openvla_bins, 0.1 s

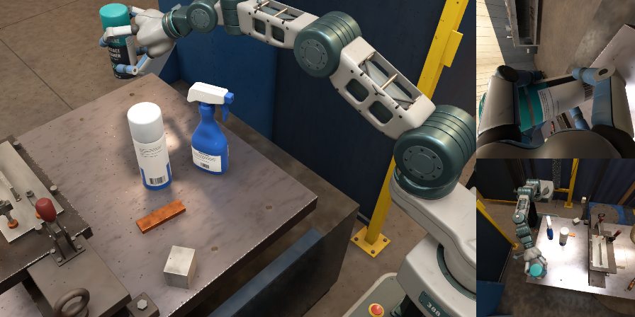R -285 -272 1099, -84 15 52, 12 99 -9, 80, tips 0 -47 156, 54 0 157, 0 52 157, -45 0 156. Camera 757, -1 -69 -72

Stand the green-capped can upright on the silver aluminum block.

128 127 125 128 127 127 103 128 128 128 128 129 128 128 128 128 128 128 128
